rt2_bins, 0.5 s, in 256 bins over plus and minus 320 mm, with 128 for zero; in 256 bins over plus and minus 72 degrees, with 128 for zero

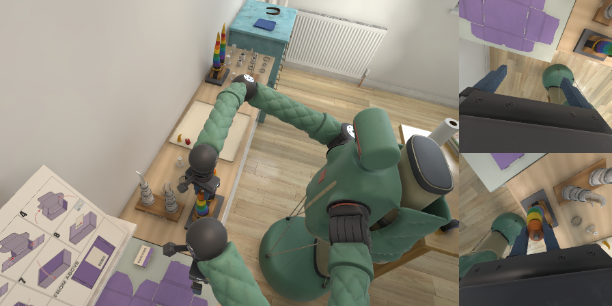R 630 262 269, 0 0 -100, 95 -30 0, 29. L 544 524 348, 0 0 -100, 0 -100 0, 110. Base. Camera 502 732 1102, 7 -63 -77, -97 -23 10

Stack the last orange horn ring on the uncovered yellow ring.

0 128 128 123 128 128 128 255 128 128 128 128 128 128 0 128 128 128
